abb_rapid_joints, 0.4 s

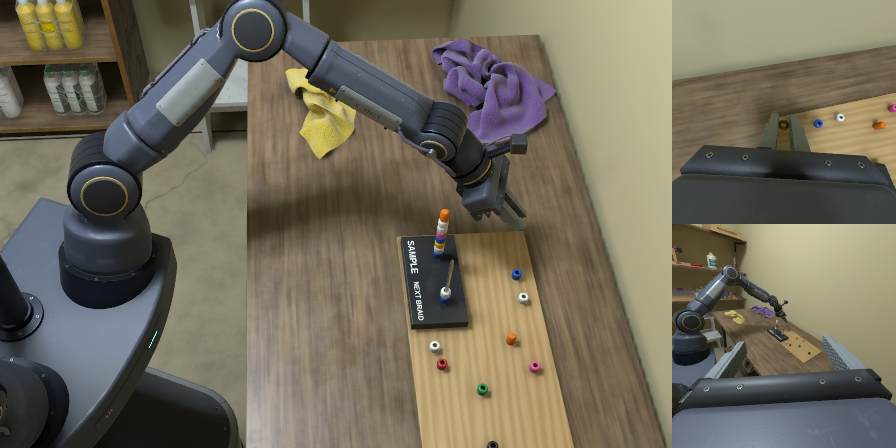R joints -75 -47 -60 88 11 78 100, 358 -314 394, 34 93 -14, 92 -29 27, 110. L joints 29 40 18 74 139 -26 10, 678 420 79, 64 8 -76, 12 -99 -1, 15. Torso joints 468. Base. Camera 691 -465 1176, -21 56 -80, 94 35 0
T_ROB_R: MoveAbsJ [-74.7,-46.9,-59.9,88.4,10.8,78.3,99.9], vmax, fine, tool0;
T_ROB_R: g_MoveTo 110.0;
T_ROB_L: MoveAbsJ [29.3,39.8,17.8,73.6,139.2,-26.1,9.6], vmax, fine, tool0;
T_ROB_L: g_MoveTo 14.7;
Set_torso [468.4];
Set_base [0.0,0.0,0.0];

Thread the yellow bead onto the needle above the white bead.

T_ROB_L: MoveAbsJ [24.5,31.4,18.5,75.1,141.8,-34.1,11.0], vmax, fine, tool0;
T_ROB_L: g_MoveTo 8.8;
Set_base [-0.1,-0.1,0.0];
